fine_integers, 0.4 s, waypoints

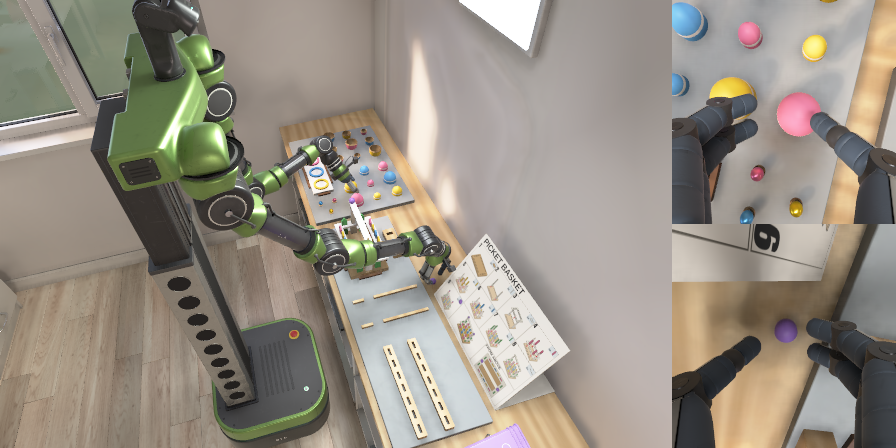R 683 -117 800, -2 -1 -100, -95 -31 2, 38, tips 0 -28 145, 12 27 146, -12 27 147. L 530 367 867, 45 18 -88, 16 -98 -12, 43, tips 0 31 145, 12 -30 146, -12 -29 146. Base. Camera 178 -983 2070, 13 69 -71, 96 -26 -7
68256,-11661,79956,25266,-18306,-195,3763,0,-2805,14500,1151,2657,14639,-1152,2679,14661,52981,36682,86722,-28909,-1848,-7089,4343,0,3089,14533,1151,-3002,14627,-1151,-2926,14613,0,0,0

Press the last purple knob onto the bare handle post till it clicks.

68256,-11661,78556,25258,-18182,-236,2904,0,-2405,14500,1152,2157,14639,-1151,2164,14661,52963,36617,86760,-28905,-1845,-7089,4369,0,3118,14500,1151,-3037,14634,-1151,-2937,14607,-57,-22,-4
